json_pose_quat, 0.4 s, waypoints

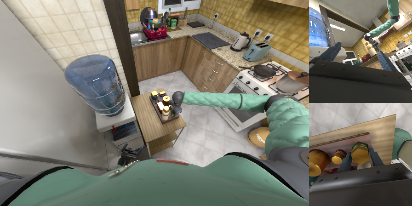R 563 -205 68, 0 0 -100, -95 -32 0, 52. L 328 128 16, 41 -54 73, -18 -84 -52, 110. Base. Head -4 54. Camera 129 -9 831, 58 -4 -81, -7 -100 0
{"right": {"position": [0.563, -0.205, 0.068], "rotation": [0.002, -0.812, 0.583, 0.000], "gripper": 0.052}, "left": {"position": [0.328, 0.128, 0.016], "rotation": [0.029, 0.230, -0.284, 0.930], "gripper": 0.110}, "base": [0.000, 0.000, 0.000], "head": [-0.073, 0.944]}

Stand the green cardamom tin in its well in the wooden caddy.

{"right": {"position": [0.563, -0.205, 0.081], "rotation": [0.001, -0.812, 0.584, 0.001]}, "head": [-0.071, 0.942]}
